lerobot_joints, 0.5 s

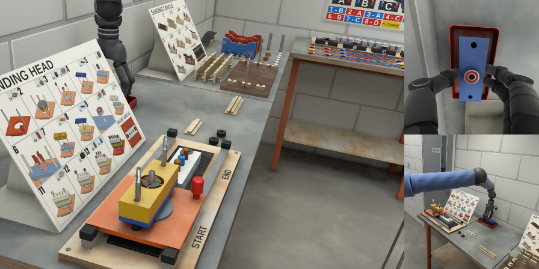R joints 104 35 -128 65 -67 22 -55, 951 -454 64, 0 1 -100, -100 8 0, 50, tips 0 -37 176, 15 36 178, -15 36 178. Torso joints 710. Base. Camera 494 626 521, 12 -89 -44, -98 -19 10
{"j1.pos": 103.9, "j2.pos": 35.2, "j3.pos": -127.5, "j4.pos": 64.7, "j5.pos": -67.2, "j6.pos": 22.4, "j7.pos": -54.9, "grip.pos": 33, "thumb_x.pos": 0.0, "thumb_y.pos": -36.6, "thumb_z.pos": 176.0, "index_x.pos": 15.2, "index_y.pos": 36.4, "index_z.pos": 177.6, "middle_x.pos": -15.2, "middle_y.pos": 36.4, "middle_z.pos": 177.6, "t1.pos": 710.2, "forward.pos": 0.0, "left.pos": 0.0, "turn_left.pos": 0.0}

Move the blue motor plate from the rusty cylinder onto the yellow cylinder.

{"j1.pos": 112.0, "j2.pos": 36.3, "j3.pos": -127.0, "j4.pos": 67.7, "j5.pos": -74.3, "j6.pos": 25.0, "j7.pos": -56.0, "grip.pos": 23, "thumb_x.pos": 0.0, "thumb_y.pos": -19.8, "thumb_z.pos": 172.0, "index_x.pos": 15.2, "index_y.pos": 22.7, "index_z.pos": 174.6, "middle_x.pos": -15.2, "middle_y.pos": 22.7, "middle_z.pos": 174.6, "t1.pos": 710.1, "forward.pos": 0.0, "left.pos": 0.0, "turn_left.pos": 0.0}
